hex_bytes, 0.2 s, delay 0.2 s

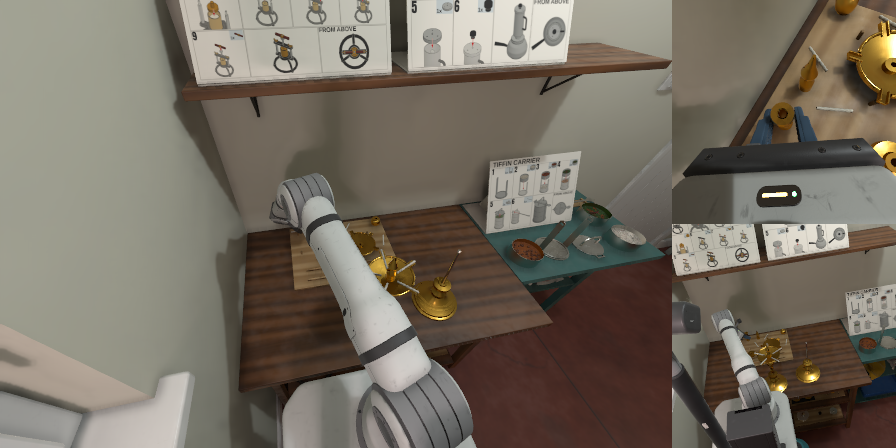R -82 778 760, 47 77 44, 69 -1 -73, 29. Base. Camera 823, 0 71 71, 100 0 0

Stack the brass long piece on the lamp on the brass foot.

800800800800800800E92800800800
